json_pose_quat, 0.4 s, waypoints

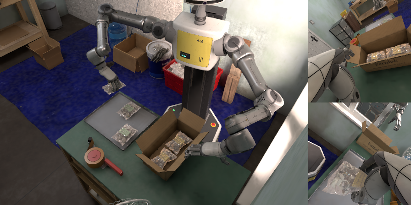R 450 -393 935, 0 0 -100, 21 98 0, 38, tips 14 22 134, 24 77 135, 7 77 135, -12 74 132. L 721 315 1010, 0 0 -100, -22 98 0, 104, tips 6 39 115, 25 -143 112, 6 -143 112, -12 -143 108. Base. Camera 1318 389 2003, -59 -33 -73, -47 88 -3
{"right": {"position": [0.450, -0.393, 0.935], "rotation": [0.001, 0.106, 0.994, 0.001], "gripper": 0.038, "thumb": [0.014, 0.022, 0.134], "index": [0.024, 0.077, 0.135], "middle": [0.007, 0.077, 0.135], "ring": [-0.012, 0.074, 0.132]}, "left": {"position": [0.721, 0.315, 1.010], "rotation": [0.002, -0.110, 0.994, -0.001], "gripper": 0.104, "thumb": [0.006, 0.039, 0.115], "index": [0.025, -0.143, 0.112], "middle": [0.006, -0.143, 0.112], "ring": [-0.012, -0.143, 0.108]}, "base": [0.000, 0.000, 0.000]}

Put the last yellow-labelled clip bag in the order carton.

{"right": {"position": [0.450, -0.393, 0.953], "gripper": 0.036, "thumb": [0.014, 0.025, 0.134], "index": [0.025, 0.077, 0.135], "middle": [0.007, 0.076, 0.135], "ring": [-0.012, 0.073, 0.131]}, "left": {"rotation": [0.002, -0.110, 0.994, -0.002], "thumb": [0.006, 0.040, 0.114]}}
